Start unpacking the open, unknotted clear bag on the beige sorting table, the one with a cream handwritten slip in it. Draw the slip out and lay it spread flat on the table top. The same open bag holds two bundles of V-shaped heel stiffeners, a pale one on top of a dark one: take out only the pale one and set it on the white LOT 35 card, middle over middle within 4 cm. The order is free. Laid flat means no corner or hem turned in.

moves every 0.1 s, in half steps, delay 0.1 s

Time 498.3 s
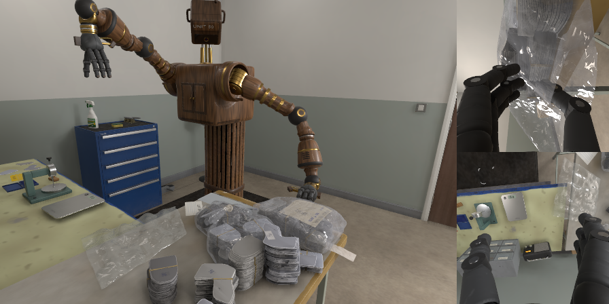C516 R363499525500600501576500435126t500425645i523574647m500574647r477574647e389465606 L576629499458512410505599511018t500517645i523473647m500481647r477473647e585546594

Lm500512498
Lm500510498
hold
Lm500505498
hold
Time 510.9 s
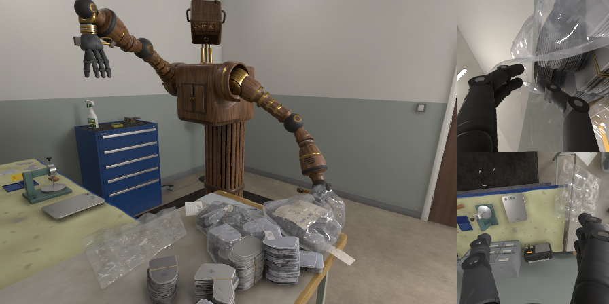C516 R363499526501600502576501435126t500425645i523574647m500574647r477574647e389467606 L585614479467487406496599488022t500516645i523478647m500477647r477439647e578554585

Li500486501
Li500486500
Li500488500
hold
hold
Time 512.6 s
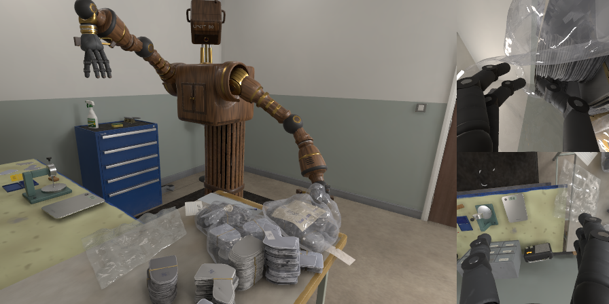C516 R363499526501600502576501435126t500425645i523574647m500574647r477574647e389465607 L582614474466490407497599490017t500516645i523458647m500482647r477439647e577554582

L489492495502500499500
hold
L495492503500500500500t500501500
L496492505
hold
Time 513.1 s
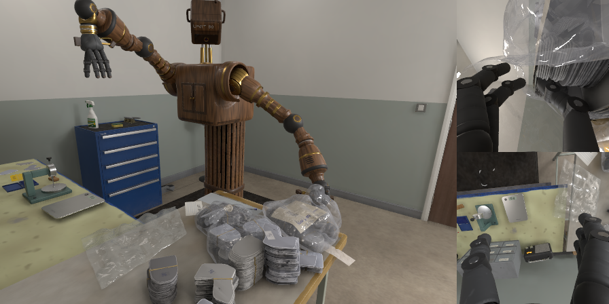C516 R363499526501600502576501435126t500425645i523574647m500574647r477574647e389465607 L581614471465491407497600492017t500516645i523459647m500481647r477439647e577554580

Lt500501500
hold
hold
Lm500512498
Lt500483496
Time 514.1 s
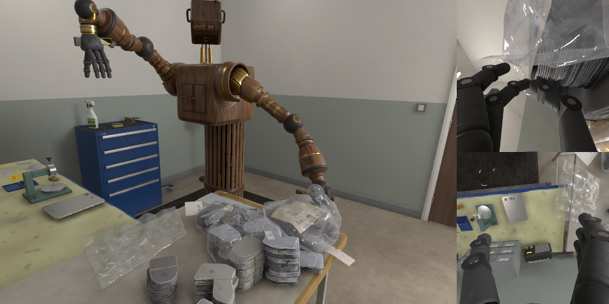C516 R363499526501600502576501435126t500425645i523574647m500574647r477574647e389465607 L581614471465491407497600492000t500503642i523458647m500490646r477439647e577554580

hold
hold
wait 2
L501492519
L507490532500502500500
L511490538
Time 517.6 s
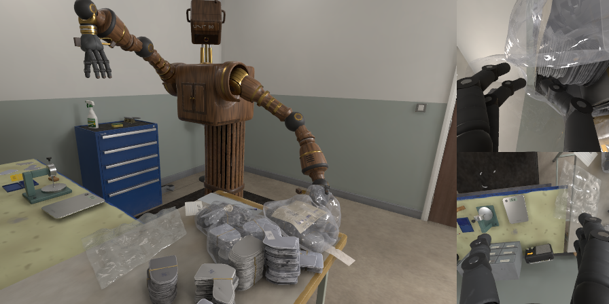C516 R363499527501600503575501434126t500425645i523574647m500574647r477574647e389465607 L580614471465495406498600495022t500521645i523459647m500482647r477439647e578551580

Lt500501499
Li500497500
R506508520
Lt500502500
Lt500503501
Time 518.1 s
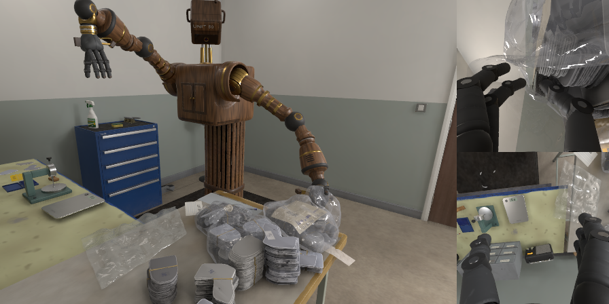C516 R363499527501600503575501434126t500425645i523574647m500574647r477574647e389465607 L580614470465495407499600495021t500520644i523459647m500482647r477439647e578551580

Lt500504502
Lt500505502
Lt500504502
hold
Lt500499500i500514500m500510499
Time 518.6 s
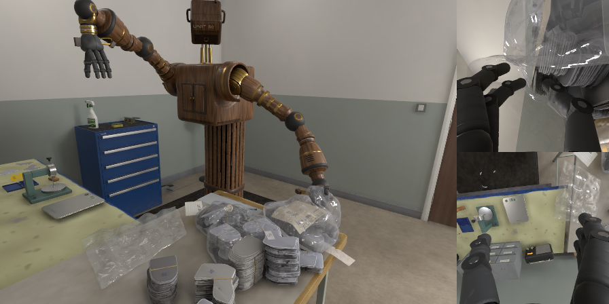C516 R363499527501600503575501434126t500425645i523574647m500574647r477574647e389465607 L580614470465495407499600495024t500524646i523458647m500482647r477439647e578551580

Lt500498499i500511501
Lt500480497i500510501m500510499
Li500510501
Li500511500
Li500512500
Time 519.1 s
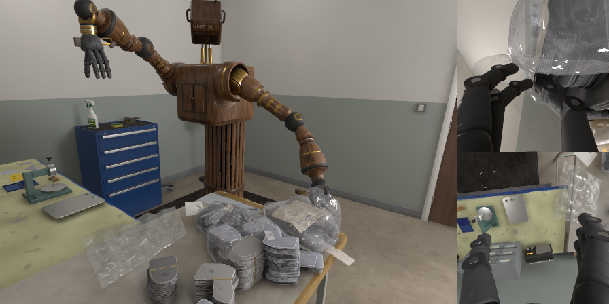C516 R363499526501600503575501434126t500425645i523574647m500574647r477574647e389465607 L580614470465495406498600495000t500509645i523474648m500492646r477439647e578551580

Li500512499
Li500512498
Li500513497
Li500510498
hold
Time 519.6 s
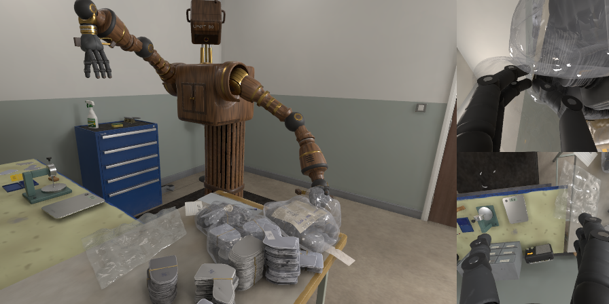C516 R363499526501600503575501434126t500425645i523574647m500574647r477574647e389465607 L580614470465495406498600495000t500508645i523489646m500491646r477439647e578551580

hold
hold
hold
L501492516
L506492527500502500500
L508492533
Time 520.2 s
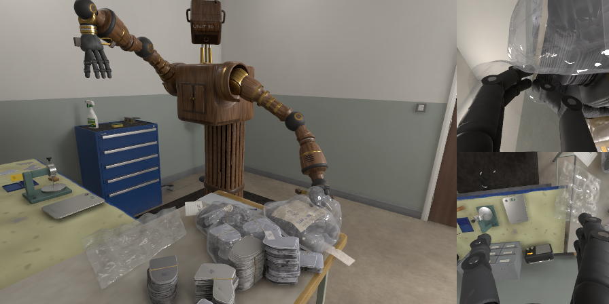C516 R363499526501600503575501434126t500425645i523574647m500574647r477574647e389466607 L581614472465495406498600495000t500508645i523493646m500491646r477439647e579551581

L507492532498502501500
L508492531
L509494532497502499500
L508494531497502499500
L507494529
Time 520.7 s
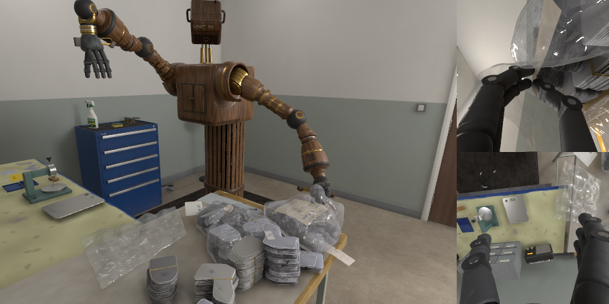C516 R363499526501600503575501434126t500425645i523574647m500574647r477574647e389466606 L584614479463494407498600494000t500508645i523493646m500491646r477439647e581549584

L502494521
L498494511
hold
hold
hold
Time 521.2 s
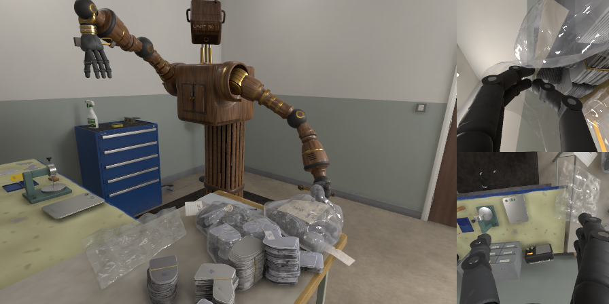C516 R363499526501600503575501434126t500425645i523574647m500574647r477574647e389466606 L585614481463494407498600494000t500508645i523493646m500491646r477439647e582548585

hold
hold
hold
hold
hold
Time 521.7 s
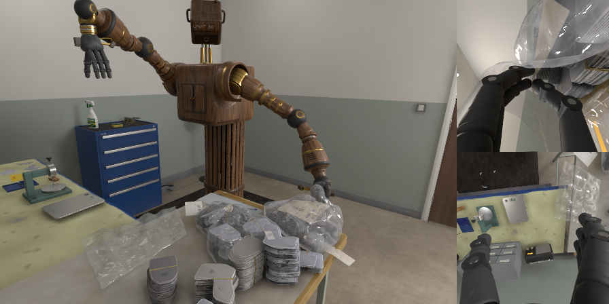C516 R363499526501600503575501434126t500425645i523574647m500574647r477574647e389466606 L585614481463494407498600494000t500508645i523493646m500491646r477439647e582548585

L511494519
L523496535498500501500
L528498542
L527498540
L526498538497500499500
L526498538
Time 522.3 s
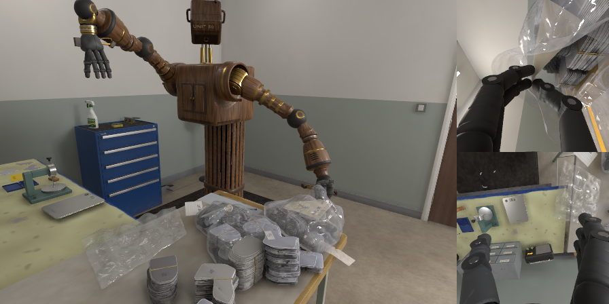C516 R363499527501600503575501434126t500425645i523574647m500574647r477574647e389466606 L592615489463493407497600493000t500508645i523494646m500491646r477439647e582549589

L526496538498498501500
L526496538498498501500
L526498538
L524498537497500499500
L513496523
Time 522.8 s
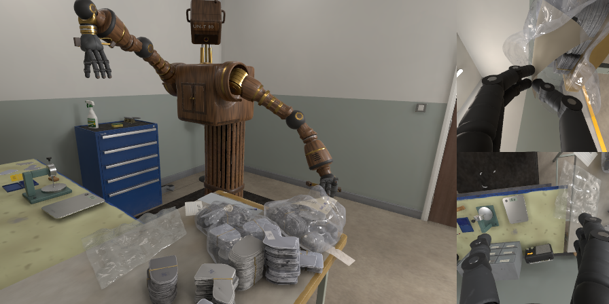C516 R363499526501600503575501434126t500425645i523574647m500574647r477574647e389466606 L600615499465492407497600492000t500508645i523494646m500491646r477439647e581552592

L499494510
hold
hold
hold
L508496526500496500500
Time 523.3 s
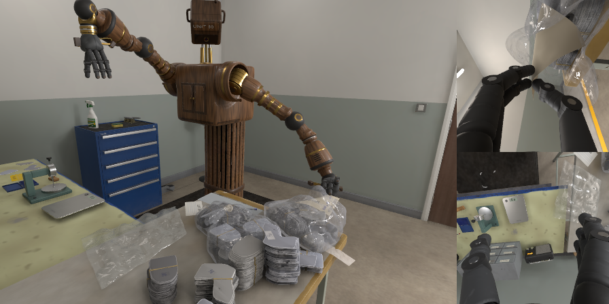C516 R363499526501600503575501434126t500425645i523574647m500574647r477574647e389466606 L602615500465491407497600492000t500508645i523494646m500491646r477439647e581552592

L522498548500494500500
L526498557498494501500
L526498557498494501500
L526500557500494500500
L528500556500494500500
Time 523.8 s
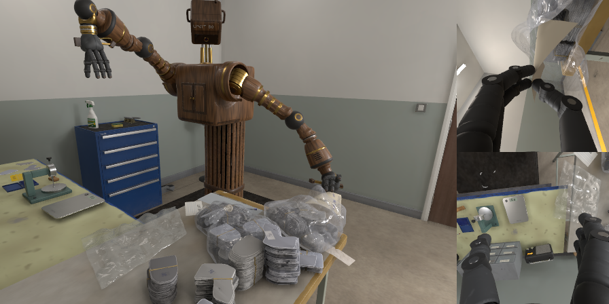C516 R363499527501600503575501434126t500425645i523574647m500574647r477574647e389466606 L609616512470491405497600492000t500508645i523494646m500491646r477439647e582552599

L529498555498494501500
L526498557498494501500
L502494561492498503500
L476490564487504506500
L453488563486510507500
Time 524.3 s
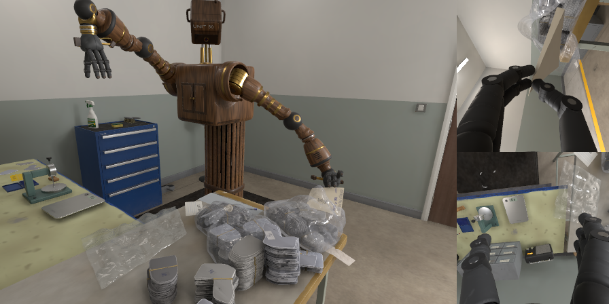C516 R363499526501600503575501434126t500425645i523574647m500574647r477574647e389466606 L615617525474489404496599489000t500508645i523494646m500491646r477439647e581554604

L440488562484514506500
L428488558483516504500
L420486556483516504500
L415480552483516507500
L420478546483514507500
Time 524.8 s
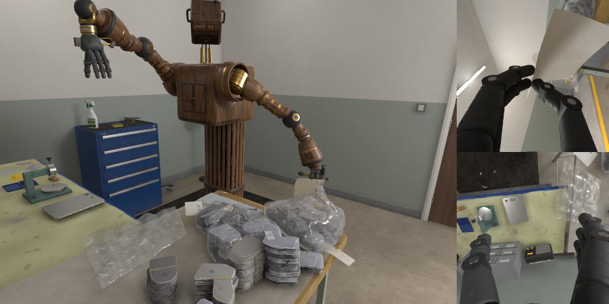C516 R363499526501600503575501434126t500425645i523574647m500574647r477574647e389466606 L599614541464474411489596476000t500508645i523494646m500490647r477439647e582553614

L448484527488510503500
L481494511
hold
hold
hold
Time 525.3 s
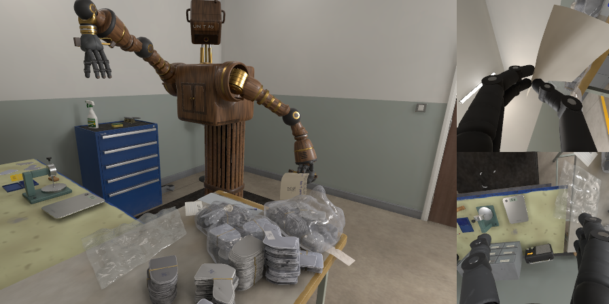C516 R363499526501600503575501434126t500425645i523574647m500574647r477574647e389466606 L587610547459465416484594469000t500508645i523494646m500490647r477439647e583551618

hold
hold
hold
hold
hold
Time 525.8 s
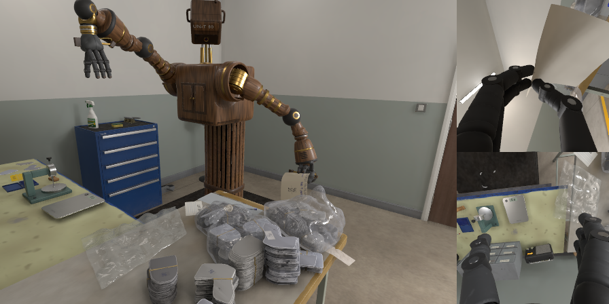C516 R363499527501600503575501434126t500425645i523574647m500574647r477574647e389466606 L587610547459465416484594469000t500508645i523494646m500490647r477439647e583551618

hold
hold
hold
hold
L458500521495500503500
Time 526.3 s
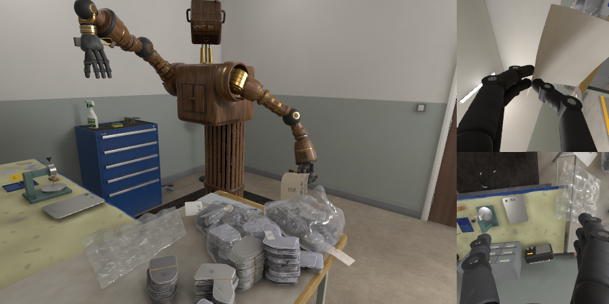C516 R363499526501600503575501434126t500425645i523574647m500574647r477574647e389466606 L587610547459465416484594469000t500508645i523494646m500490647r477439647e583551618

L416500537490500507500
L399492536490498507500
L398484527489500505500
L400476516491500504500
L400470504492500503500
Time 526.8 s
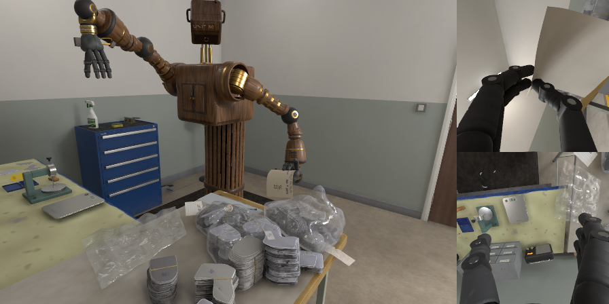C516 R363499527501600503575501434126t500425645i523574647m500574647r477574647e389466606 L565608554462456419479590461000t500507645i523494646m500490647r477439647e582550627

L403466492494500502500
L405462484494500502500
L408458477
L411456471498500501500
L416456465498500501500
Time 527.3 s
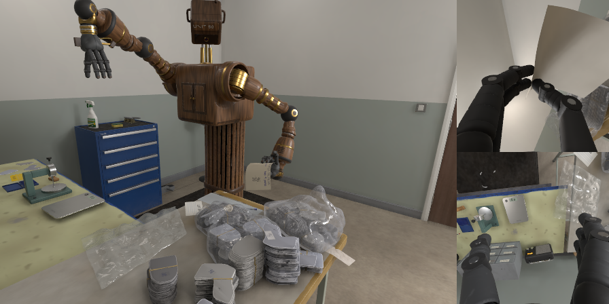C516 R363499526501600503575501434126t500425645i523574647m500574647r477574647e389466606 L542598550464452420478588457000t500507645i523494646m500490647r477439647e582548628

L417458459
L418460453500500500500
L421460450501498502500
L424460447503498501500
L426462443503498498500
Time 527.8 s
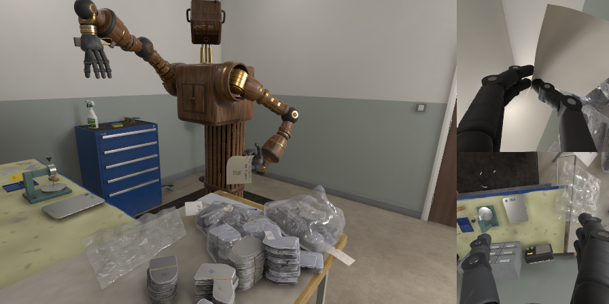C516 R363499526501600503575501434126t500425645i523574647m500574647r477574647e389466606 L519586537466451420478587456000t500507645i523494646m500490647r477439647e582551624

L427466441503498498500
L429470437504498499500
L431472433504498499500
L433474432506498498500
L435476431506498498500
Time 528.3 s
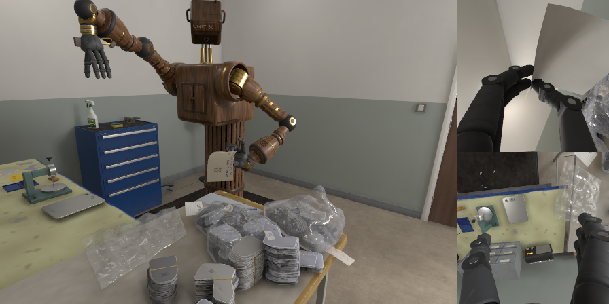C516 R363499526501600503575501434126t500425645i523574647m500574647r477574647e389466606 L498576516468454417479589459000t500507645i523494646m500490647r477439647e575563612

L433478429505498497500
L434480426505498497500
L436482425506498498500
L437484424506498498500
L437486424505498497500
